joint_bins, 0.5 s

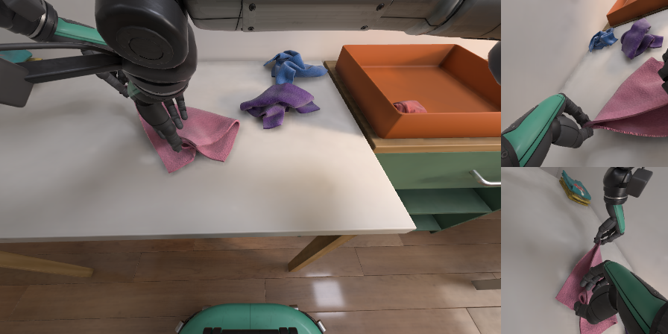R joints 126 14 -88 107 74 -71 60, 473 141 864, 0 -1 -100, 78 63 -1, 30, tips 15 25 124, 21 69 126, 4 70 125, -13 70 121, -28 72 110. L joints 88 61 -44 98 82 -78 -1, 622 272 871, 0 -1 -100, -85 52 -1, 0, tips 17 -38 125, 21 -53 126, 8 -52 127, -13 -48 122, -27 -49 109. Torso joints 81. Base. Head 0 32. Camera 245 0 1087, 59 0 -80, 0 -100 0

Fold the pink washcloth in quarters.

121 120 115 127 113 138 138 79 128 128 128 128 128 128 128 128 128 128 128 128 128 128 128 128 128 128 128 128 128 128 0 128 128 128 128 128 128 128 128 128 128 128 128 128 128 128 128 128 128 128 128 128
